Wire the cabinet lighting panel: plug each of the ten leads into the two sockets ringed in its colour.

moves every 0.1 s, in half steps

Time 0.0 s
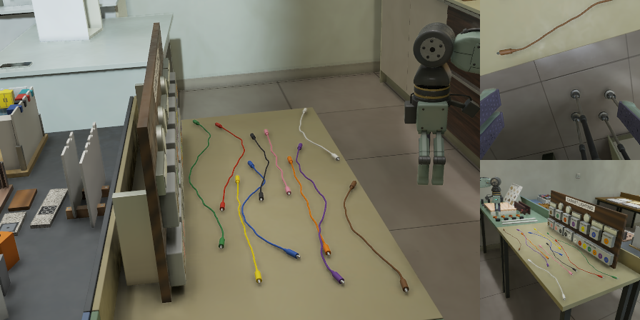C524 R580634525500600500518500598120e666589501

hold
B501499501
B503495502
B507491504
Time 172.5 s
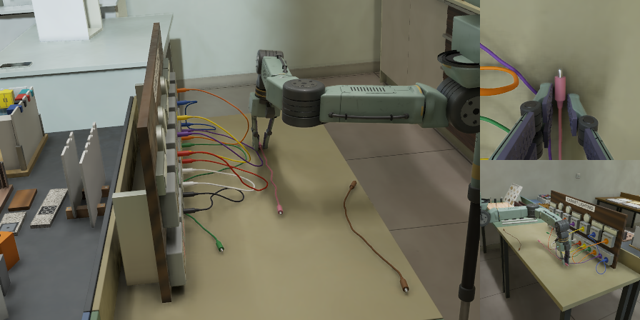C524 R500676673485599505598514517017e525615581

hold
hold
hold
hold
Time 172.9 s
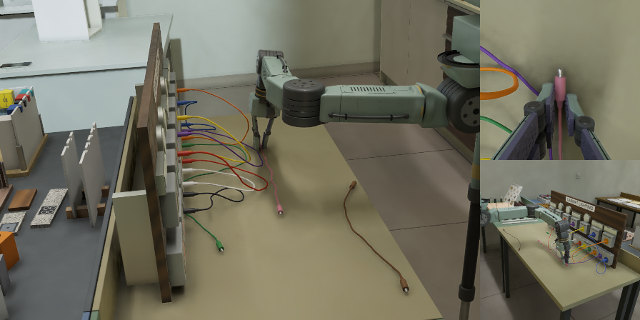C524 R500676673484599505598514517011e525615581

hold
hold
hold
R500502500
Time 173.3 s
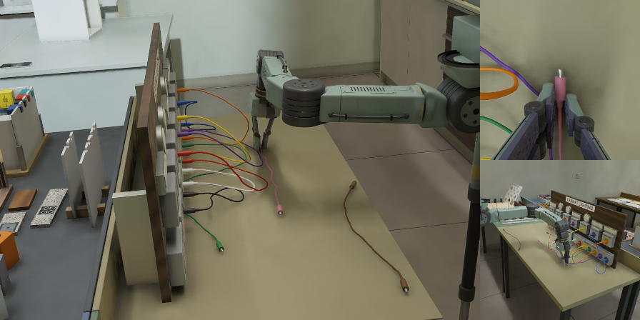C524 R500676673484599505598514517011e525615581

hold
hold
R514492498
R529478494
R542458485500498500500
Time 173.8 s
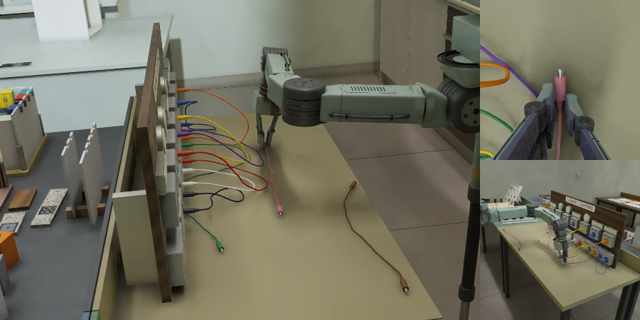C524 R503674672485599505598514517011e525614579

R549440476500496500500e505462474
R540428457500488498500e509452459
R524422434500478496500
R509430410500470496500
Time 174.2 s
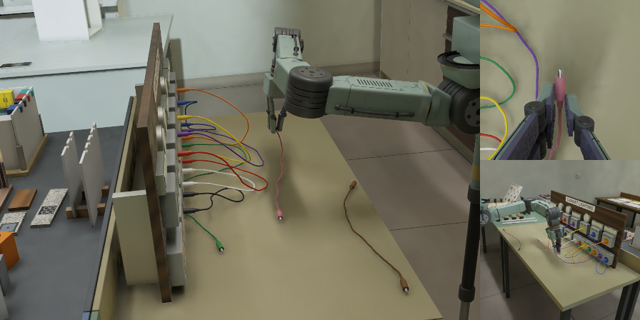C524 R511659663484599505596514526011e527605570

R499442395500464496500
R492452384501462494500e530476405
R491458378501460494500e539474400
R491464378500462496500
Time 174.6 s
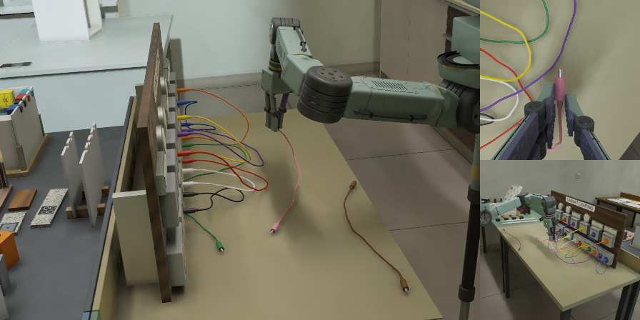C524 R511647635487599502583510555011e534600549

R489468374500462496500
R487474375500460496500e554494408
R485478375500460496500e559494415
R483480375500462496500e563500417
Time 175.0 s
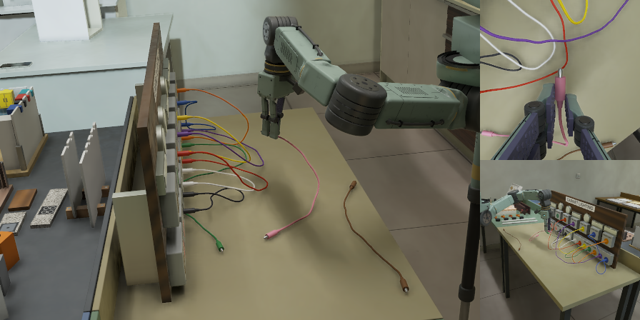C524 R508642611488599500566508575011e546599528

R481484377502462496500e563502427
R477488376502462496500e565502433
R475494376502462498500e574482441
R471500379502462498500e568476454
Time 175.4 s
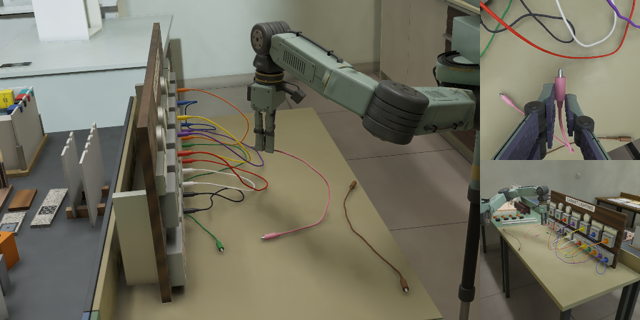C524 R503639580491600499539504592011e561598513

R462506382502462498500e553496462
R452518387502462500500e534516472
R443532394502462500500e518520482
R433546407502462500500e501520494
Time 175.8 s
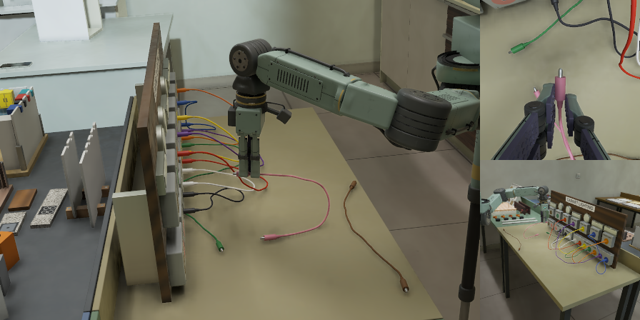C524 R492644555493600500510501599011e570600506

R423556422502462500500
R424562444500470502500
R427564459500478502500
R436558476500488502500
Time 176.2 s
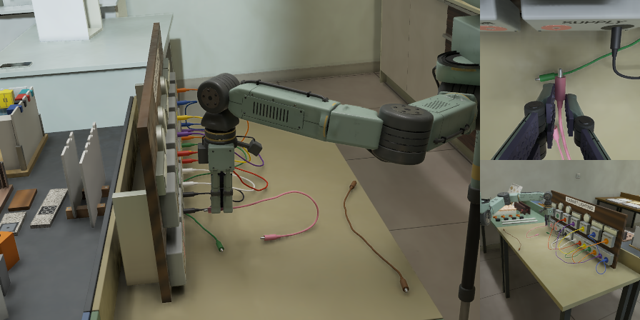C524 R476657543494600500490500599011e564607508

R451548490
R466536496e480514514
R478524499e489506509
R490512503
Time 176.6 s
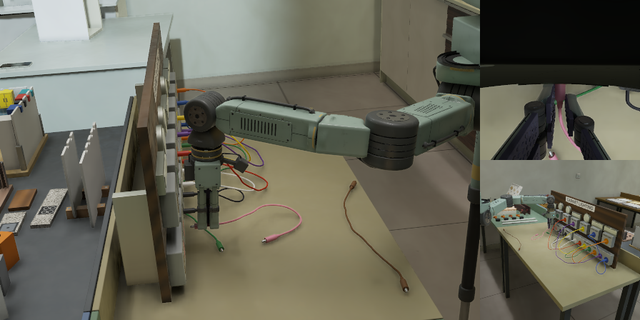C524 R470664542493600499489500599011e559611511

hold
R500500502
hold
hold
